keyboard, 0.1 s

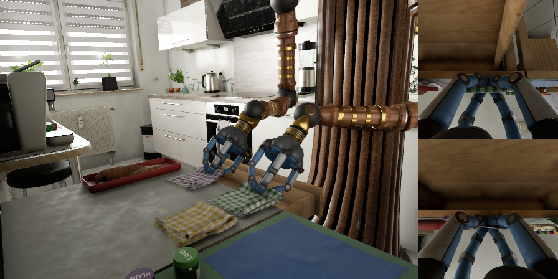R -9 320 935, -61 65 -46, 6 -54 -84, 10, tips 0 -16 177, 13 -1 176, -1 14 176, -14 0 176. L 126 320 754, -61 65 -45, 79 54 -29, 10, tips 0 16 176, 15 1 176, 0 -14 176, -14 -1 175. Base. Camera 1100, -1 22 98, 100 5 0

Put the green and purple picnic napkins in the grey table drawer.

R> d1 r4 l1 x3 L> r4 w1 i1 l1 x3
